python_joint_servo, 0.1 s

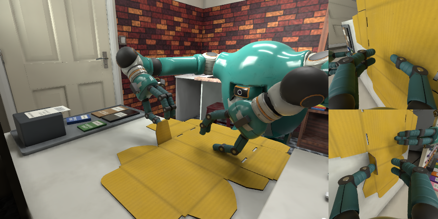R joints 110 53 -58 70 119 -73 -54, 633 -32 73, -3 70 -71, -2 71 70, 35, tips 0 -27 145, 12 26 146, -12 26 146. L joints 96 70 -55 93 121 -61 -52, 575 95 33, 3 -74 -68, -2 68 -74, 33, tips 0 25 144, 12 -26 146, -12 -26 146. Torso joints 299. Base. Camera 967 331 252, -65 -70 -30, -73 68 -2
right.servo_j([1.923, 0.931, -1.018, 1.227, 2.074, -1.267, -0.937])
right.gripper.move(0.035)
right.move_thumb(0.000, -0.027, 0.145)
right.move_index(0.012, 0.026, 0.146)
right.move_middle(-0.012, 0.026, 0.146)
left.servo_j([1.677, 1.220, -0.955, 1.625, 2.111, -1.069, -0.900])
left.gripper.move(0.033)
left.move_thumb(0.000, 0.025, 0.144)
left.move_index(0.012, -0.026, 0.146)
left.move_middle(-0.012, -0.026, 0.146)
torso.move(0.299)
base.move(0.000, 0.000, 0.000)

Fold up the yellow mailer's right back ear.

right.servo_j([1.971, 0.885, -1.050, 1.210, 2.073, -1.245, -0.900])
right.move_thumb(0.000, -0.026, 0.146)
right.move_index(0.012, 0.025, 0.147)
right.move_middle(-0.012, 0.025, 0.147)
left.servo_j([1.669, 1.215, -0.958, 1.620, 2.111, -1.067, -0.906])
left.gripper.move(0.051)
left.move_thumb(0.000, 0.042, 0.147)
left.move_index(0.012, -0.025, 0.147)
left.move_middle(-0.012, -0.025, 0.147)
torso.move(0.295)
base.move(0.000, 0.000, 0.001)
